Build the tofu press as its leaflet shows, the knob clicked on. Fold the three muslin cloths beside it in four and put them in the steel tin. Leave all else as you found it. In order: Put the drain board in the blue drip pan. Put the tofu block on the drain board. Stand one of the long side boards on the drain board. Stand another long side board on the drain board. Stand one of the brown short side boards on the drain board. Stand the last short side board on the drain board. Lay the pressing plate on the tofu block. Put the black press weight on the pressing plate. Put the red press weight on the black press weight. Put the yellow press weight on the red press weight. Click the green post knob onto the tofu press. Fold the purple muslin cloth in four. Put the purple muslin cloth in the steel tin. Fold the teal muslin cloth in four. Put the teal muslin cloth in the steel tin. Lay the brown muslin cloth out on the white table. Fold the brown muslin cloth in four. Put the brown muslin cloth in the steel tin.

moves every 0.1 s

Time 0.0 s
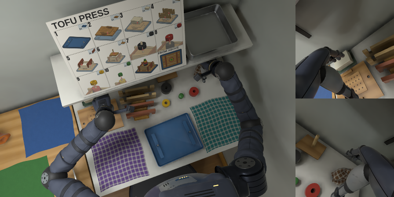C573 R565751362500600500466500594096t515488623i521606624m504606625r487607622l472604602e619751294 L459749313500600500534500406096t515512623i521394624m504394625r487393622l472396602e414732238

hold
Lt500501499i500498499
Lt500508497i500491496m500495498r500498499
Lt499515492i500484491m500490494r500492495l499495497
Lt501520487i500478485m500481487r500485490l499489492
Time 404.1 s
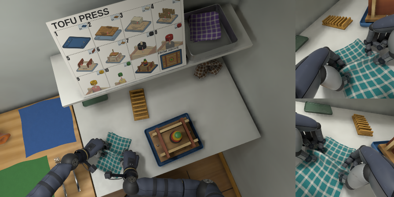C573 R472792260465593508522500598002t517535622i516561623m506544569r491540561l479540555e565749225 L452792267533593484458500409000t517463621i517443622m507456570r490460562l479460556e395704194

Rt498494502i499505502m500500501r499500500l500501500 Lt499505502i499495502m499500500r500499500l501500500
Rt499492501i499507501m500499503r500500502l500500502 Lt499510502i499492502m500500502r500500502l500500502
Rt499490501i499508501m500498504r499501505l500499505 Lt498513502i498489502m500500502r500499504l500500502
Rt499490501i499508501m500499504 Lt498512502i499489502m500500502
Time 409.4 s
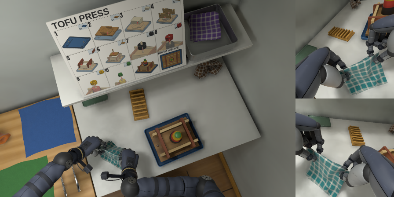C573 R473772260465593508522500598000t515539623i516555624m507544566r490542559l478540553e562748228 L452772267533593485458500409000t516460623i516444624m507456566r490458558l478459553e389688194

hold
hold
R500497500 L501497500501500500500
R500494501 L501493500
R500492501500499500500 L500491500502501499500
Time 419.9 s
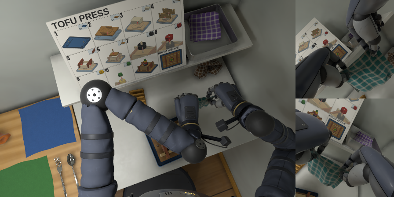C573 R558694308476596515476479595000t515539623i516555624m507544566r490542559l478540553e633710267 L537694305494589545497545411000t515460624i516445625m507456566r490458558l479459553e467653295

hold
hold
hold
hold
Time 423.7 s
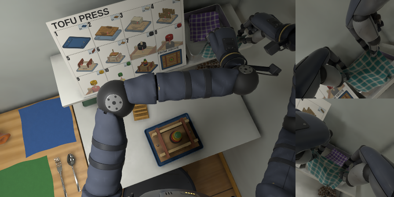C573 R578660349475596512466479592000t515539624i516554625m507545564r489543557l478541552e626682283 L557660344490589544506545411000t515461624i517445625m507455565r490458558l478459553e483633287

R499498522l500499501 L499499522
R499499521t500505499i501495499 L499500521m500501501
R499501519i500496499 L499501519
R499504514 L499504514501499500500
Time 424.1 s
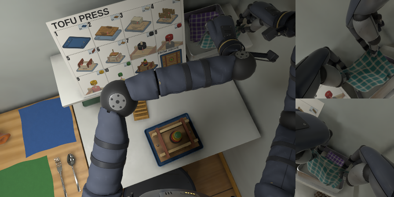C573 R577659359475596513467479592000t515539624i517554625m507544565r490542558l478541553e622679285 L556659353490589544506545411000t515460624i517445626m507456566r490458559l478459553e485636288

R499506509i500495498 L499506509
R500505504i501495498r500499501 L500504504
Rm500500501
L500500499
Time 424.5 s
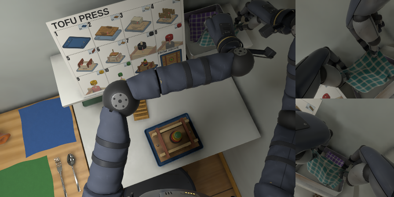C573 R577662362475596513467479592000t515539624i516554625m507544565r490542559l478540553e621679286 L556661357489589545506545411000t515460624i517445626m507456566r490458559l478459553e485637289

hold
hold
hold
R499506501 L500506501
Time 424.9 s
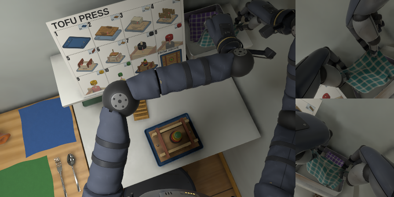C573 R577661362475596513467479592000t515539624i516554625m507544566r490541559l478540553e621679286 L556661357490589545506546411000t515460624i517445626m507456566r490458559l478459553e485637289

R499512502 L499512502
R500516503 L499516502
R500516503 L499516503e497514506
R499514504 L499514504
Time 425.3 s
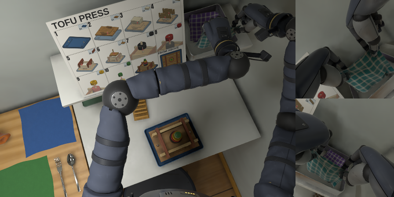C573 R577667363475596513467479592000t515539624i516554625m507544566r490541559l478540553e622683285 L556666357490589545506546411000t515460624i517445626m507456566r490458559l478459553e485641290

R499512505 L499513505
R499511506 L499511507
R499510508 L499510508
R498509510 L499509509
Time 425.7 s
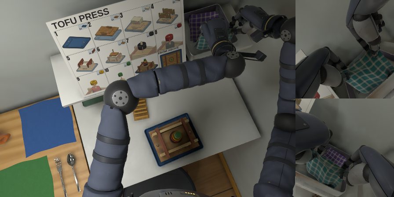C573 R577672366475596513467479592000t515539624i516554625m507544566r490541559l478540553e621686285 L556672361490589545506546411000t515460624i517445626m507456566r490458559l478459553e485645292

R498509510 L499509510
R498509510 L498509511
R499509510 L498508510
R499508510 L499508510
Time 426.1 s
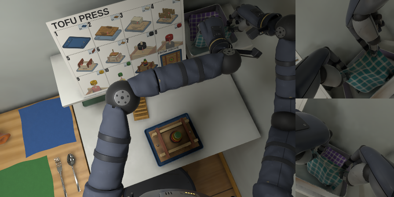C573 R576676370475596513467479592000t515539624i516554625m507544566r490541559l478540553e619686286 L555676365489589545506545411000t515460624i517445626m507456566r490458559l478459553e485648293

R499508510 L499509510
R499508510 L499509510e501513503
R499509510 L499508510e501515503
R498509511 L498509510
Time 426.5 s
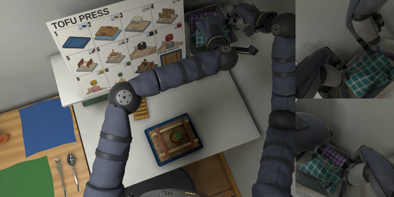C573 R576680374475596513467479592000t515539624i516554625m507544566r490541559l478540553e617687287 L555680369490589545506545411000t515460624i517445626m507456566r490458559l478459553e486653294

R498508511 L498508510
R499507510 L499508510
R499508509 L499508510
R499509510 L499509510
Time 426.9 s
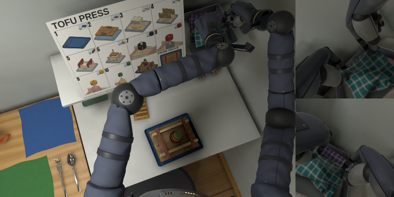C573 R575684379475596513467479592000t515539624i516554625m507544566r490541559l478540553e614686288 L554684374489589545506545411000t515460624i517445626m507456566r490458559l478459553e488656294

R499509511 L499509510
R499509510 L499509511
R498509510 L498508511
R499509510 L498508510
